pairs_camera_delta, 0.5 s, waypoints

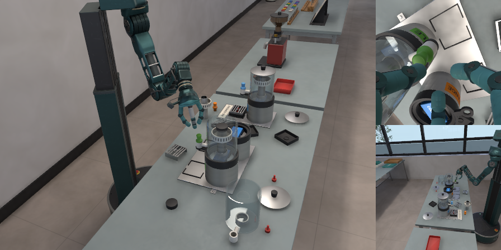R 26 -7 1427, 22 90 37, -9 -36 93, 35, tips 0 -25 152, 22 13 152, -22 13 153. Base. Camera 1008, -5 -84 -54

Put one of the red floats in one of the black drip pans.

position x=+147 y=-70 z=+117 rotation rx=+2.9 ry=-15.6 rz=-2.6 grip=-1 thumb thumb_x=+0 thumb_y=+0 thumb_z=-1 index index_x=+0 index_y=+0 index_z=+0 middle middle_x=+0 middle_y=+0 middle_z=+0 | base forward=+0 left=+0 turn_left=+0.0
